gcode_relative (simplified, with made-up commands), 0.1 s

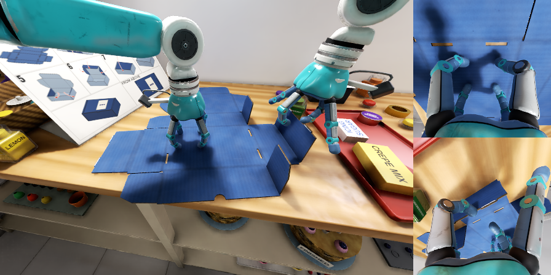R 435 -200 72, -3 13 -99, -29 95 13, 33, tips 0 -20 108, 93 0 111, 0 27 111, -94 0 111. L 456 44 15, 0 -1 -100, 66 75 -1, 62, tips 0 38 123, 38 0 123, 0 -38 123, -38 0 123. Base. Head 0 41. Camera 158 0 274, 75 0 -66, 0 -100 0

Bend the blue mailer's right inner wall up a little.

T1 G91 G1 X0.0 Y0.0 Z0.0 A0.0 B0.0 C0.0 S37.3
T1 M100 (thumb) 0.0 -1.5 0.9
T2 G91 G1 X0.0 Y0.0 Z0.0 A0.0 B0.0 C0.0 S61.9
T2 M100 (index) -1.0 0.0 0.4
